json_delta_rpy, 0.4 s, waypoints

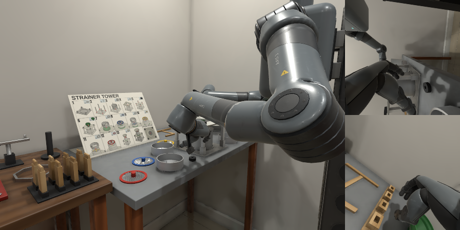R 698 -375 106, 24 -4 -97, 96 -12 24, 38, tips 16 20 123, 26 74 125, 6 74 125, -13 40 66. L 363 114 88, 62 -46 -64, 47 87 -17, 84, tips 17 5 124, 28 -95 125, 6 -96 125, -13 -40 66. Base. Camera -35 775 312, 60 -79 -15, -80 -61 0

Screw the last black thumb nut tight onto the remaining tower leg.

{"right": {"position": {"x": -0.1, "y": 0.1, "z": -0.3}, "thumb": {"thumb_x": 0.1, "thumb_y": -0.4, "thumb_z": 0.3}, "index": {"index_x": -0.1, "index_y": 0.1, "index_z": 0.0}, "middle": {"middle_x": 0.0, "middle_y": -0.1, "middle_z": 0.0}, "ring": {"ring_x": -0.3, "ring_y": 0.3, "ring_z": -0.9}}, "left": {"position": {"x": 3.4, "y": 2.4, "z": -9.2}, "rotation": {"roll": 9.2, "pitch": 11.7, "yaw": -5.8}, "grip": 0.63, "thumb": {"thumb_x": 0.1, "thumb_y": -9.7, "thumb_z": 0.0}, "index": {"index_x": -1.3, "index_y": 14.6, "index_z": -0.3}, "middle": {"middle_x": 0.0, "middle_y": 15.0, "middle_z": 0.1}, "ring": {"ring_x": -0.2, "ring_y": 0.0, "ring_z": 0.1}}, "base": {"forward": -0.2, "left": 0.0, "turn_left": 0.0}}
